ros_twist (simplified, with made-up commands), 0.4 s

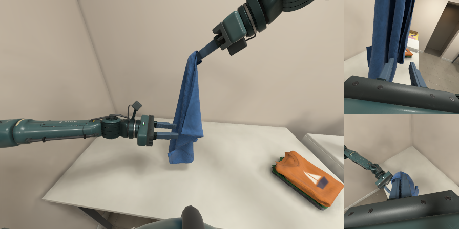R 484 -7 1384, 28 73 -62, 93 -36 -1, 3. L 421 49 1153, 24 -96 -17, -97 -24 0, 39. Base. Head 8 35. Camera 116 12 1440, 81 11 -57, 14 -99 0

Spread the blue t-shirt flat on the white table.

right_twist: {linear: {x: 0.000, y: 0.000, z: 0.000}, angular: {x: 0.00, y: 0.00, z: 0.00}}
right_gripper: {position: 0.002}
left_twist: {linear: {x: 0.005, y: -0.048, z: -0.002}, angular: {x: 0.00, y: 0.00, z: -0.01}}
left_gripper: {position: 0.036}
cmd_vel: {linear: {x: 0.000, y: 0.000}, angular: {z: 0.000}}
head: {pan: 0.00, tilt: 0.00}
